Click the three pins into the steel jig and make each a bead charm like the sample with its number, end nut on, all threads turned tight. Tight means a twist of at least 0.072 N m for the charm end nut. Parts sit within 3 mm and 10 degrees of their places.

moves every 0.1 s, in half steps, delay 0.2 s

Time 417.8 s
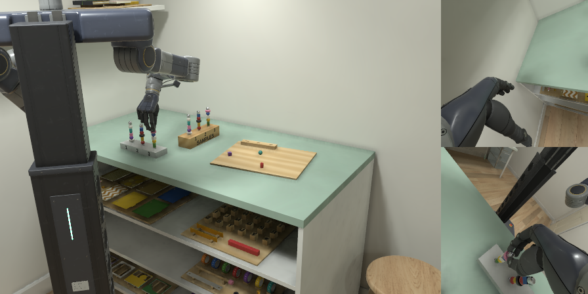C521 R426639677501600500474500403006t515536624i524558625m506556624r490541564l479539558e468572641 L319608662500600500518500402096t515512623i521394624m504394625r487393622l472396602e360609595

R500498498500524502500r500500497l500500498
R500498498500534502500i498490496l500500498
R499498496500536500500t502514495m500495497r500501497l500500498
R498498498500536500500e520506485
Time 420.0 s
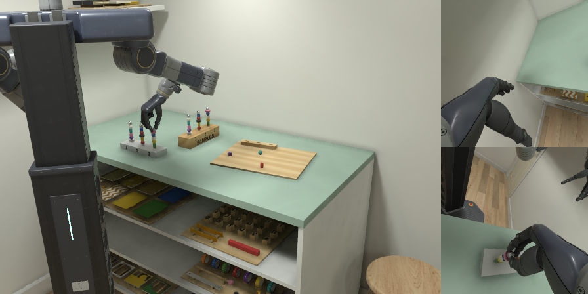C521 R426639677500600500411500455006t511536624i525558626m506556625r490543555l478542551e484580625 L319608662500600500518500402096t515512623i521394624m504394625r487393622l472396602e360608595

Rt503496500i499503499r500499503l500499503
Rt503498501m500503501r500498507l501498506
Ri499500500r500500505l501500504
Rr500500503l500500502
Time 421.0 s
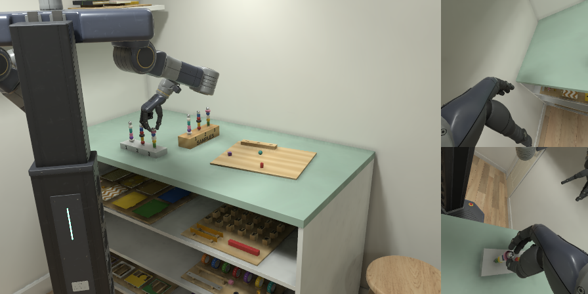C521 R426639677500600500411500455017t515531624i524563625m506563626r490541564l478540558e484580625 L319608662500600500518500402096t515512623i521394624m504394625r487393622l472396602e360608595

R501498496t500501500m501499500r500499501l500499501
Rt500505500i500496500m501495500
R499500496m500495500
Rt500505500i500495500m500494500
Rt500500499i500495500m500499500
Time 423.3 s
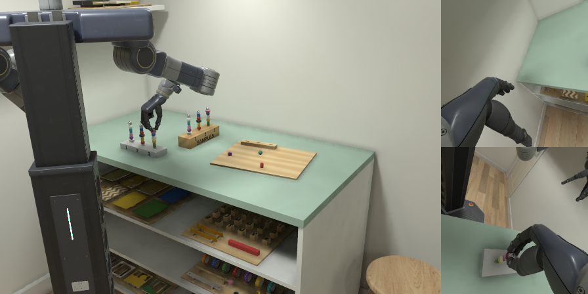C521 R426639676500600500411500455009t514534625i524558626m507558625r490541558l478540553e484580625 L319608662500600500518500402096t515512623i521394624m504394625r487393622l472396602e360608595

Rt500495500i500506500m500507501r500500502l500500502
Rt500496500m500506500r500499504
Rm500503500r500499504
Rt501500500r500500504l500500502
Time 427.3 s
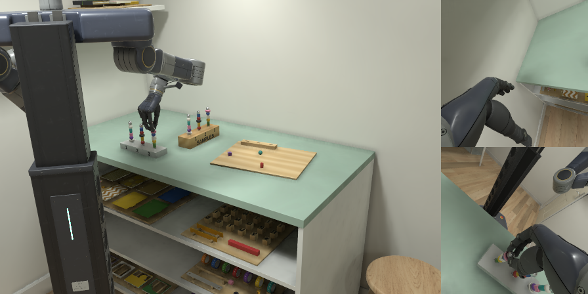C521 R426639677500600500452500412005t513536624i524557626m506556625r490543556l478542551e472575638 L319608662500600500518500402096t515512623i521394624m504394625r487393622l472396602e360608595

R499498496500518500500t506517494i497488496m500493497
Rt506516494m500494497e504496497
hold
hold
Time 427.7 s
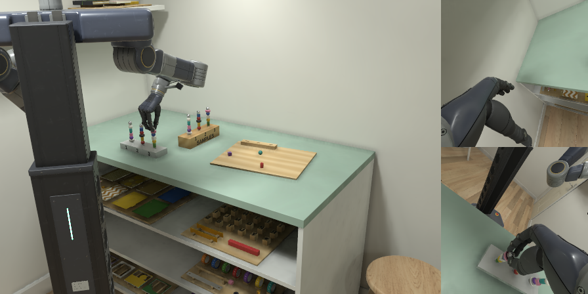C521 R426639677500600500442500419005t513537624i524557626m506556625r490543556l478542551e474576636 L319608662500600500518500402096t515512623i521394624m504394625r487393622l472396602e360609595

R498498498500514500500
R498498498500526500500
R500498498500518500500t506518494i497487495m499493497
Rt506516494i497488495m499494497
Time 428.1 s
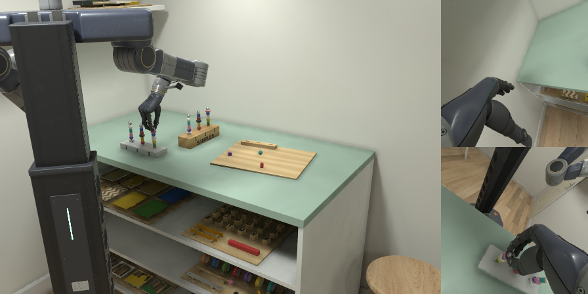C521 R426639677500600500438500422005t514536624i524557626m506556625r490543556l478542551e475576635 L319608662500600500518500402096t515512623i521394624m504394625r487393622l472396602e360608595

R498498498502502500500
Rt507518493i497487495m500493497
Rt507521492i497486494
R499498496500502500500t507523491i497485494m500492496
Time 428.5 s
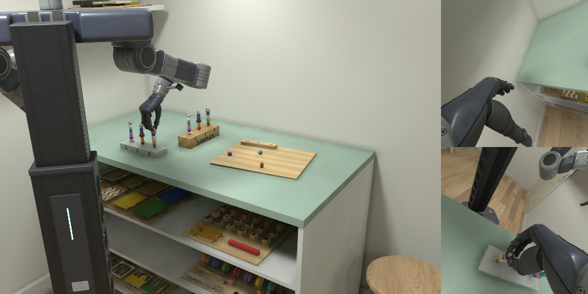C521 R426639677500600500432500427005t514536624i524557626m505555625r490543556l478542551e477577633 L319608662500600500518500402096t515512623i521394624m504394625r487393622l472396602e360608595

R499498496500514500500
R500498498500524500500
R500498498500518500500t508522491
hold
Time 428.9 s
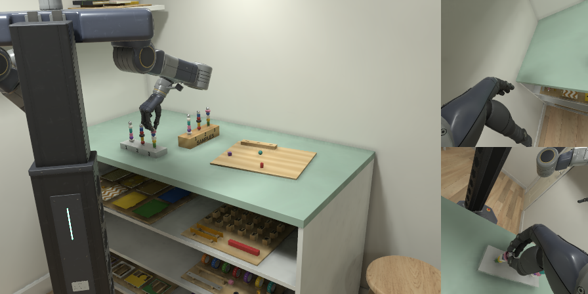C521 R426639677500600500427500432004t513537624i524557626m506555625r490543556l478542551e478577632 L319608662500600500518500402096t515512623i521394624m504394625r487393622l472396602e360608595

hold
hold
R498498498500514500500e509498493
R497498496500524500500
R499498496502518500500
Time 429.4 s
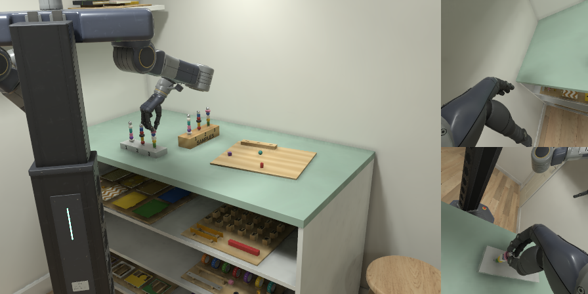C521 R426639677500600500423500436004t514537624i524557626m506555625r490543556l478542551e479578631 L319608662500600500518500402096t515512623i521394624m504394625r487393622l472396602e360608595

hold
hold
Ri496484493
R498498498500502500500
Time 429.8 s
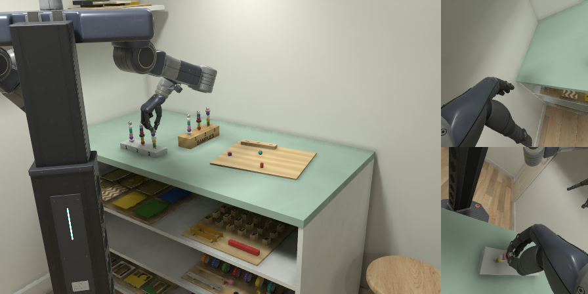C521 R426639677500600501416500446004t514537624i524557626m506556625r490543556l478542551e482579628 L319608662500600500518500402096t515512623i521394624m504394625r487393622l472396602e360609595

R498498498500514500500
R500498498500524500500
R500498498500518500500
Rt509522491m500490495
hold
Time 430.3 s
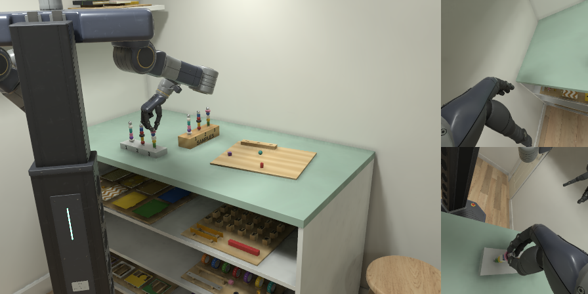C521 R426639677500600500411500454004t513537624i524556626m506556625r490543556l478542551e484580626 L319608662500600500518500402096t515512623i521394624m504394625r487393622l472396602e360608595

hold
Rt501511496i498492497m500495498
Rt496499500i500501500m499500500
Rt492495501i501504501m500502500
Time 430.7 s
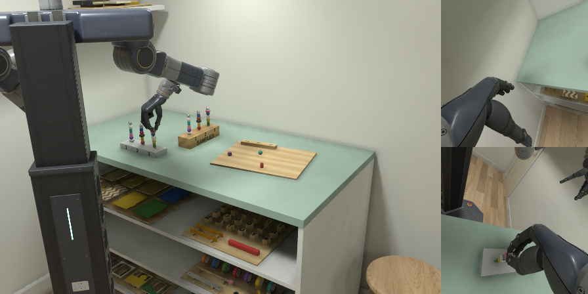C521 R426639677500600500410500456003t520538624i524556625m506557625r490543556l478542551e484580625 L319608662500600500518500402096t515512623i521394624m504394625r487393622l472396602e360608595

Rt493495501i501505501m500503500
Rt495495500i500505500m500504500
Rt498495500i500506500m500504500r500499502l500499501
Rt498496500m501504500r500497503l500498504
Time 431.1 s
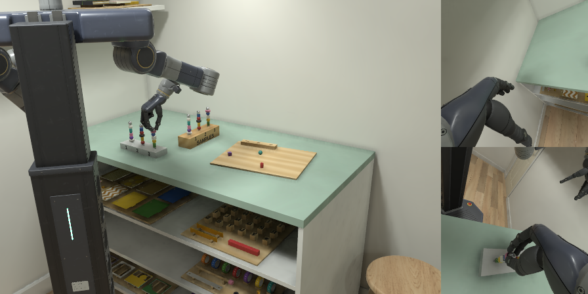C521 R426639677500600500410500456009t518535624i524557626m505559625r490543556l478542551e484580625 L319608662500600500518500402096t515512623i521394624m504394625r487393622l472396602e360608595

Rt499498500i500503500m501502500r500499505l500499503
Rt499500500r500499503l501499505
Rr500500502
Rr500501504l501499504
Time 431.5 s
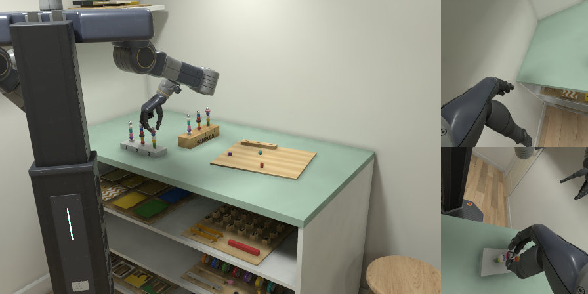C521 R426639677500600500410500456018t515530624i524563626m506564625r490541559l478540554e484580625 L319608662500600500518500402096t515512623i521394624m504394625r487393622l472396602e360608595

Rr500501504l500500502
Rr500500502l500500502
R497498496500486500500t500498500i499501500m500501500r500499501
R497498496502460500500r500499501e475482536
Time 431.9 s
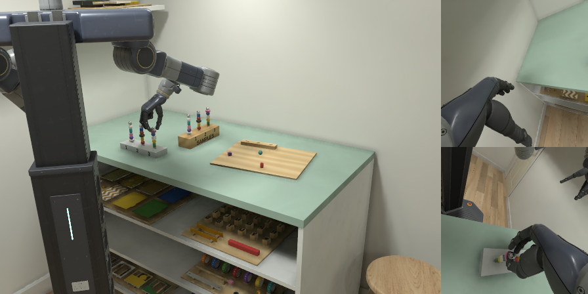C521 R426639677500600500410500456018t515530624i524564625m506564625r490542564l479539559e484580625 L319608662500600500518500402096t515512623i521394624m504394625r487393622l472396602e360609595

R498498498502436500500t500499500i500501500
R498498498500416498500r500499501
R497498496500414498500t500505500i500495500m500495500e436472558
R497498496500426498500
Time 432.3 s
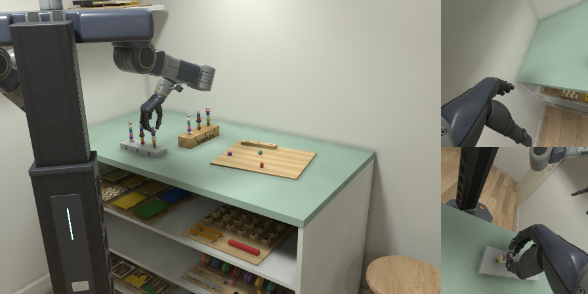C521 R426639677500600501426500433021t515529624i523564625m506564625r490541565l479539560e479577631 L319608662500600500518500402096t515512623i521394624m504394625r487393622l472396602e360609595

R499498496500450500500t500505500i500495500m500495500
R500498498500478500500t500504500i500495500m500495500
Rt500502500i500495500m500495500
Rt500499500i500494500m500499500
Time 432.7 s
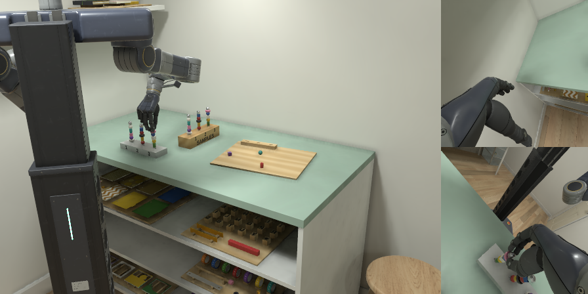C521 R426639677500600500472500404012t515533624i524560625m506560625r490540566l479539560e468573640 L319608662500600500518500402096t515512623i521394624m504394625r487393622l472396602e360608595

Ri500494499
Rt500509498i499497499m500496498
Rt501515496i499497498m500494497r500500497l500500497
Rt501516495i499497498m500493497l501500497
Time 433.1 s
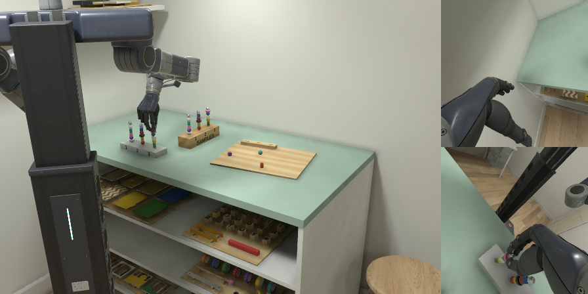C521 R426639677500600500474500404010t515532625i524555626m506558626r490540566l479539560e468572641 L319608662500600500518500402096t515512623i521394624m504394625r487393622l472396602e360608595

Ri499496498r500500497
Rt501513496m499492497r500500497l501501498
R499498496500512500500t501512496i498495498l501500498
R499500496500534500500r500500497l500500498
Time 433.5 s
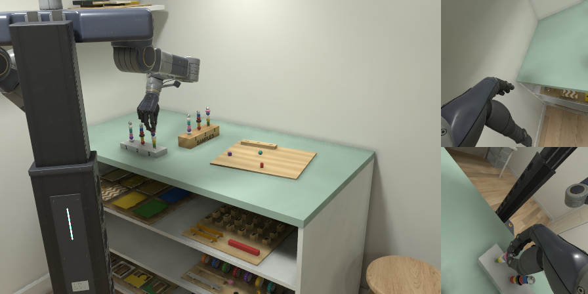C521 R426639677500600500473500404006t515535624i524555625m506558625r490540563l479539557e468573641 L319608662500600500518500402096t515512623i521394624m504394625r487393622l472396602e360608595

R499500496500550500500r500500497l500500498e531510477
R499500496500554500500t502513496i499495498l500500498
R499500496500542500500t503515495i499494498m500492496r500501498l500501498
R497500496500520500500t504517494m500490496l500501498
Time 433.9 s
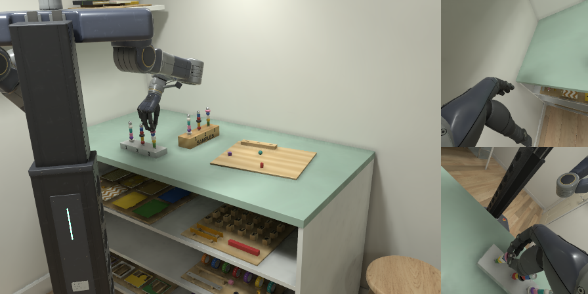C521 R426639676500600500453500412006t514535624i523555625m506558625r491540560l479540554e472574638 L319608662500600500518500402096t515512623i521394624m504394625r487393622l472396602e360608595

Rr499501499
Rt504516495r499501499l500501499
Rt504517494m500491496l500501499
R500500498502512500500r500501499
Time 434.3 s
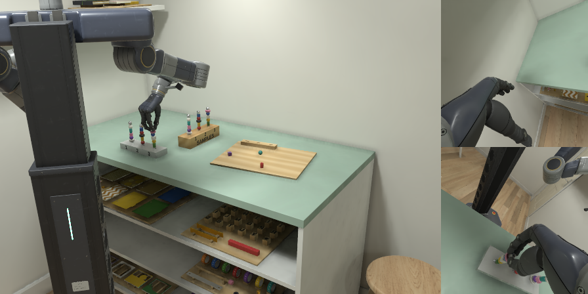C521 R426639676500600500437500422005t514535624i523553625m506558625r490541558l479541552e476576634 L319608662500600500518500402096t515512623i521394624m504394625r487393622l472396602e360608595

R499500496502534500500r500501499
R499500496500550500500t505517494m499490496r500502499e533512467
R499500496500554500500
R500500498500542500500
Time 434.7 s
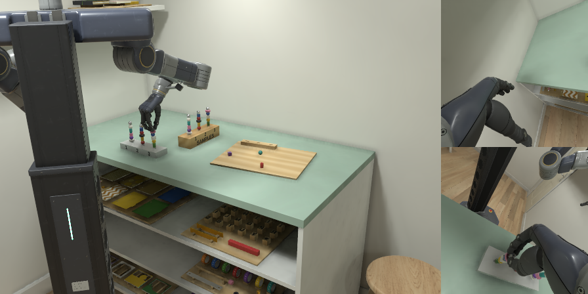C521 R426639676500600500428500431005t513535624i523553625m507559625r490542556l478542551e479577632 L319608662500600500518500402096t515512623i521394624m504394625r487393622l472396602e360608595

R500500498500522500500t499514495i500499500
Rt497507498i499498499m500494498
R498498500t497504498m500498499
Rt498505498i499495498m500498499
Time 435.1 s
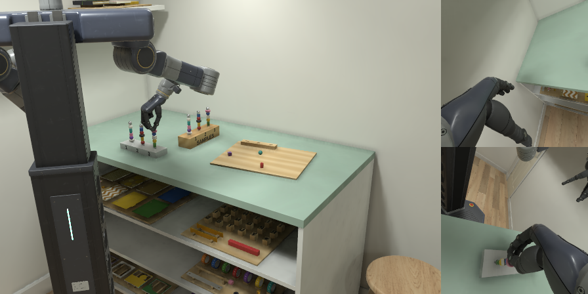C521 R426639676500600500411500455000t519545621i523553625m506552623r490543556l478542551e484580625 L319608662500600500518500402096t515512623i521394624m504394625r487393622l472396602e360608595

Rt498504498i499495498m500499499r500500501
Rt498497501i500501500m500504501r500499502l501498502
Rt497489502i500507500m500510501r500499505l500499504
Rt497486503i501508500m500511502r500498505l500498505
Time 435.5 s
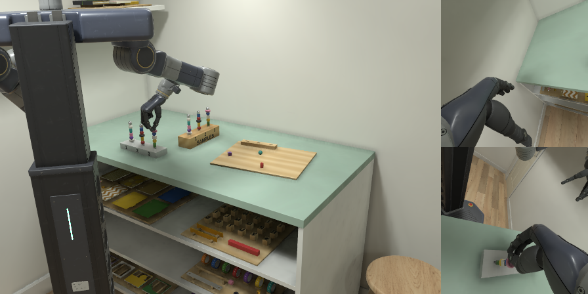C521 R426639676500600500411500455000t518545622i523554625m506552623r490543556l478542551e484580625 L319608662500600500518500402096t515512623i521394624m504394625r487393622l472396602e360608595

Rt496485503r500499504l500499504
Rt496487502l500500502
Rt498493500r500500502l501500502
Rt500500499r500500502
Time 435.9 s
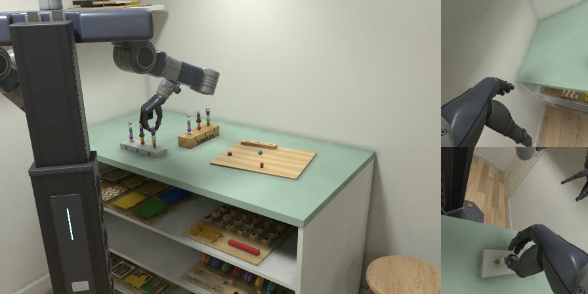C521 R426639676500600500411500455017t515531624i524562625m506563625r490541562l478539556e484580625 L319608662500600500518500402096t515512623i521394624m504394625r487393622l472396602e360608595

Rt501503500r500500502l500500502
Rr500500502l500500502
hold
Rt500501500r500499501
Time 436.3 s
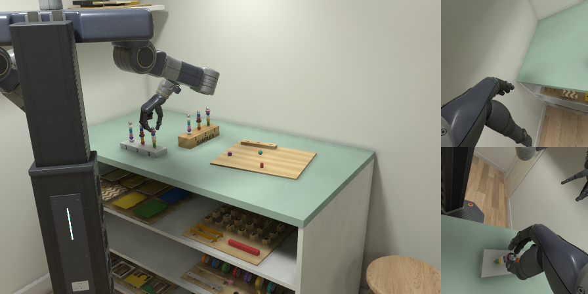C521 R426639676500600500411500455019t515529624i524563625m506563625r490541564l478539558e484580625 L319608662500600500518500402096t515512623i521394624m504394625r487393622l472396602e360608595

Rr500499501
R500498498
R500496502
R503496504t500505500i500496500m500495500
R500498502
Rt500505500i500496500m500495500
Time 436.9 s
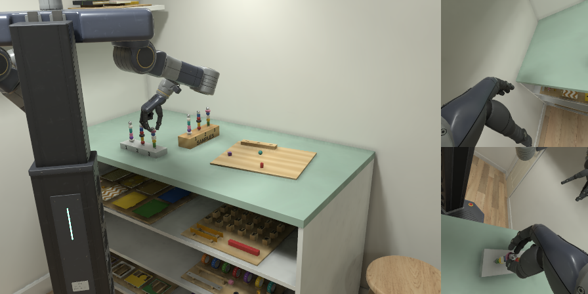C521 R426639677500600500411500455018t515530624i524563625m506563625r490540566l478539560e484580625 L319608662500600500518500402096t515512623i521394624m504394625r487393622l472396602e360608595

Rt500505500i500496500m500495500
Rt500500499i500496500m501500500
Rt500503499i499500500m500498499
Rt501508497i499499499m500497498r500500499l500500499
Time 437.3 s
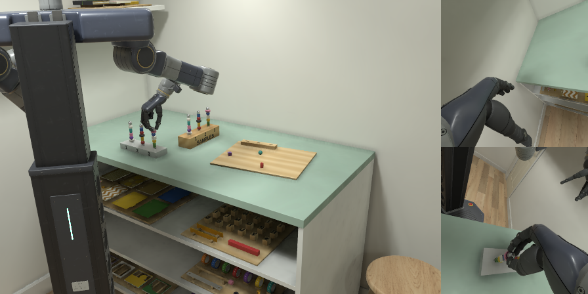C521 R426639677500600500411500455009t515534625i524558625m506559626r490540566l478539560e484580626 L319608662500600500518500402096t515512623i521394624m504394625r487393622l472396602e360608595

Rt501510497i499498499m500496498r500500497l501500497
Ri499497499
Ri499496499r500500497
Rt500507498r500500497l501500498
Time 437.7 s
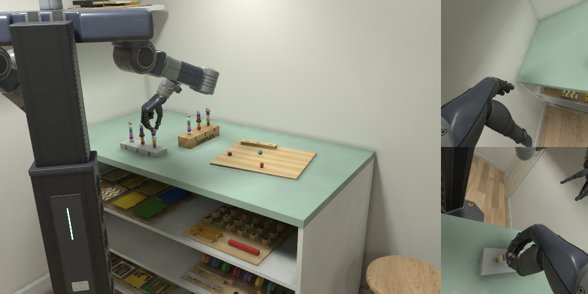C521 R426639677500600500411500455008t515536624i524559625m506558625r490540564l479539558e484580626 L319608662500600500518500402096t515512623i521394624m504394625r487393622l472396602e360608595

Rl500500498
Rr500500497l500500498
Rr500500497l500500498
hold
Rr500501498l500501498
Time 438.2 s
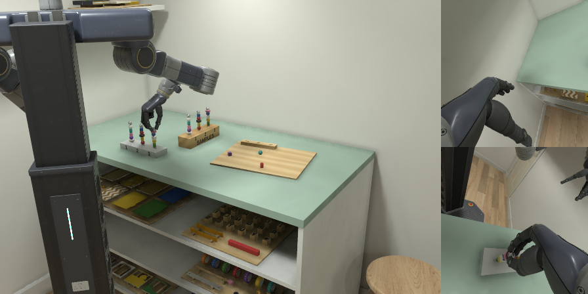C521 R426639677500600500411500455008t515536624i524558625m506558625r490540560l479539555e484580626 L319608662500600500518500402096t515512623i521394624m504394625r487393622l472396602e360608595

hold
R497498496502512500500
R497498494502534500500r499501499l500501499
R499498494500550500500e528512459
R499498494500554500500
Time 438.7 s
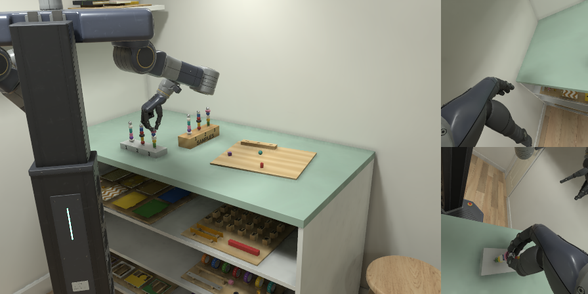C521 R426639677500600500409500458008t515536624i524558625m507558625r491541558l479540552e485580625 L319608662500600500518500402096t515512623i521394624m504394625r487393622l472396602e360608595

R499498494500542500500t503507498m499495498r500502499
R497498496
R498498498500504500500
hold
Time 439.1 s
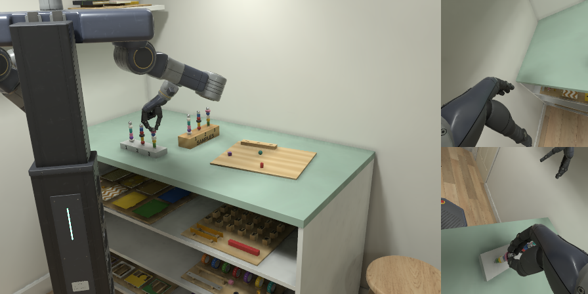C521 R426639676500600500400500493008t513536624i524557625m506559625r490542557l478541552e490583615 L319608662500600500518500402096t515512623i521394624m504394625r487393622l472396602e360609595

hold
R499498496502522500500
R497498496502546500500e519506463
R497498496500554500500
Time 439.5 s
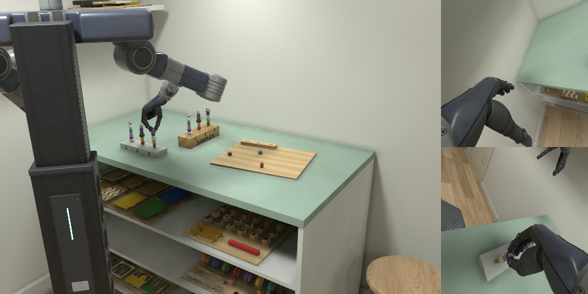C521 R426639676500600500400500495007t514536624i524557625m506558625r490543556l478541552e490583615 L319608662500600500518500402096t515512623i521394624m504394625r487393622l472396602e360609595

R499498496500550500500
R497498496500532500500
R498498498
hold
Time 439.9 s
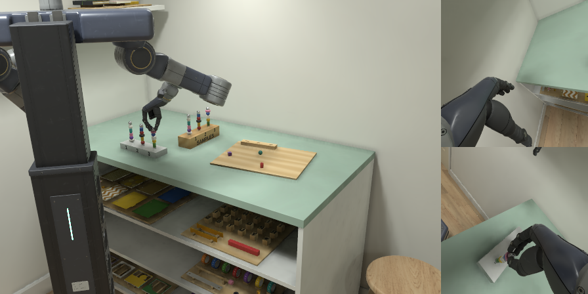C521 R426639676500600500405500531007t514536624i524557625m506559625r490543556l478541552e494585606 L319608662500600500518500402096t515512623i521394624m504394625r487393622l472396602e360609595

hold
hold
R497498496502524500500
R497500496500546500500e510500474
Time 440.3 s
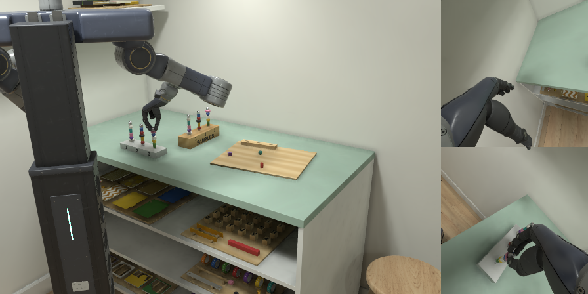C521 R426639676500600500407500536007t515536624i523557625m506559625r490543556l478541552e494585606 L319608662500600500518500402096t515512623i521394624m504394625r487393622l472396602e360608595

R497500496500554500500
R497498496500550500500
R497498496500532500500
R498498498
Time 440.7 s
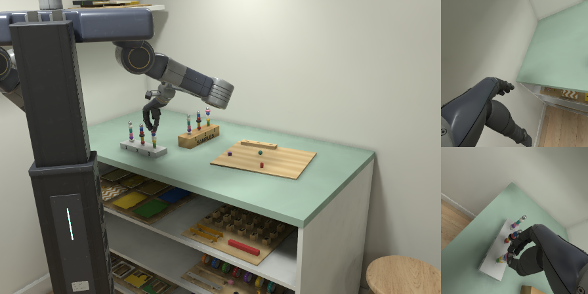C521 R426639676500600500423500564007t515536624i523556625m506559626r490543556l478541552e496586601 L319608662500600500518500402096t515512623i521394624m504394625r487393622l472396602e360608595

hold
hold
hold
R497498496502524500500
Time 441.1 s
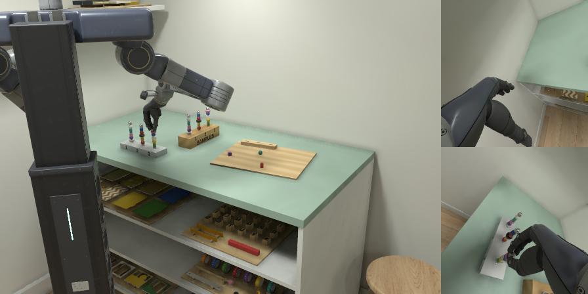C521 R426639676500600500429500571007t515536624i523556625m506559626r490543556l478541552e496587600 L319608662500600500518500402096t515512623i521394624m504394625r487393622l472396602e360608595

R497498496500546500500
R498498498500554500500
R498498498502550500500
R498498498502532500500
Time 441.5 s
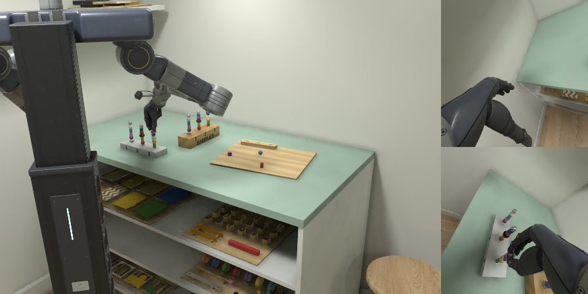C521 R426639676500600500447500585007t515536624i523556625m506559626r490543556l478541552e494590597 L319608662500600500518500402096t515512623i521394624m504394625r487393622l472396602e360608595

Ri500500499m500494497
hold
hold
R498498498500524500500i500499500e486516504
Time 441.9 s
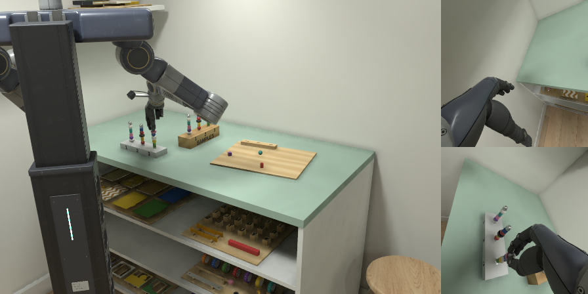C521 R426639676500600501464500593007t515536624i523556624m506559625r490543556l478541552e490597595 L319608662500600500518500402096t515512623i521394624m504394625r487393622l472396602e360608595

R498498498500546500500
R496498499500554500500
R498498498500552500500t501508498m500493498
R498500498500532500500t501510497i499497499m500493497
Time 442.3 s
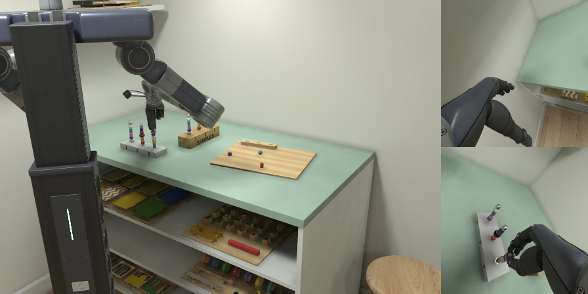C521 R426639676500600500486500599007t515536624i524557625m506559625r490543556l478541552e487600596 L319608662500600500518500402096t515512623i521394624m504394625r487393622l472396602e360608595

Rt502510497l500501499
Rt502508498i499498499
Rt502506499i500499500m500495498
hold
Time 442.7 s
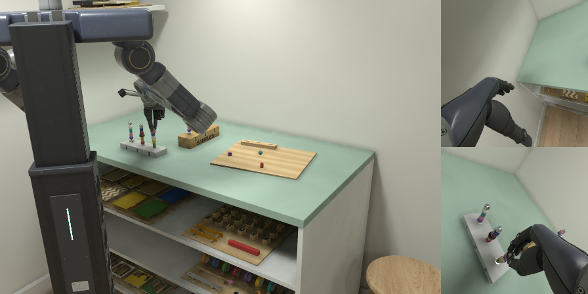C521 R425639676500600500506500600007t514536624i524557625m506558625r490543556l478542551e481606597 L319608662500600500518500402096t515512623i521394624m504394625r487393622l472396602e360608595

Rt502507498
R500500498500506500500t502508498
R498500498500526500500t502509497i499498499m499494497
R498500498500544500500t502510497i499497499m499493497e465520523
R498500498500552500500
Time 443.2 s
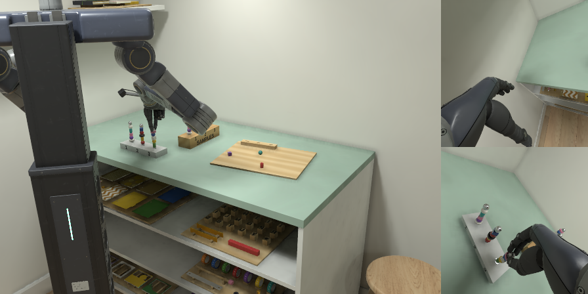C521 R425639676500600500510500599007t515536624i524557625m506559625r490543556l478542551e480606597 L319608662500600500518500402096t515512623i521394624m504394625r487393622l472396602e360608595

R500500498500550498500t503510497
R500500498500530498500
Rt504510497
Rt504508497i499498499m500494497
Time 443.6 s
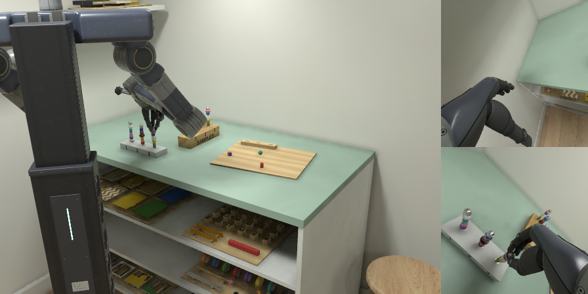C521 R425639676500600500544500590006t513536624i524557625m506558625r490543556l478542551e472610602 L319608662500600500518500402096t515512623i521394624m504394625r487393622l472396602e360609596

Rt504509497m500493497
Ri499497499
hold
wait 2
R498500500502518500500
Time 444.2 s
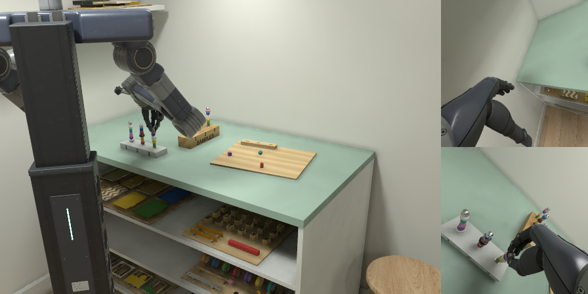C521 R425639676500600500545500589006t515536624i524556625m506559625r490543556l478542551e471610603 L319608662500600500518500402096t515512623i521394624m504394625r487393622l472396602e360609595

R498500500502536500500
R498500498500540500500e472500528
R500500498500538500500
R500500498500524500500
